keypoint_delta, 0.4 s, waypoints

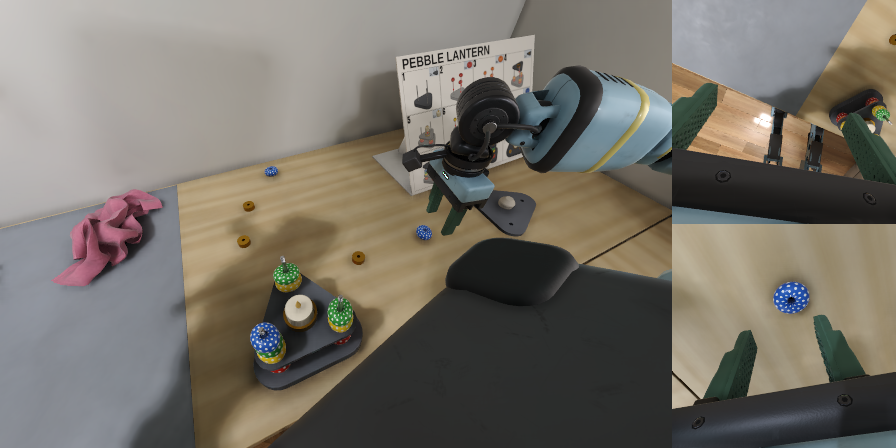R 204 367 345, 1 100 -1, -22 1 98, 51. L -375 43 101, 0 100 0, 79 0 62, 110. Base. Head -38 48. Camera 431, 0 74 67, 100 0 0

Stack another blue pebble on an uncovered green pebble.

R483548506501501503500500502 L500500500 B500500500
